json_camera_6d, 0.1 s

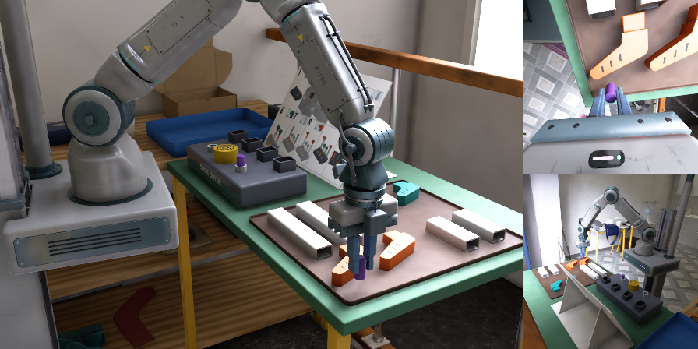R 174 157 971, 3 93 36, 91 -17 37, 19. Base. Camera 560, -2 -93 -36
{"arm": {"position": [0.174, 0.157, 0.971], "rotation": [-0.409, -0.316, 0.856, 0.912, -0.168, 0.374], "gripper": 0.019}, "base": [0.000, 0.000, 0.000]}

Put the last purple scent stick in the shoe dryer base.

{"arm": {"position": [0.165, 0.127, 0.985], "rotation": [-0.456, -0.308, 0.835, 0.890, -0.177, 0.421], "gripper": 0.013}, "base": [0.000, 0.000, 0.000]}
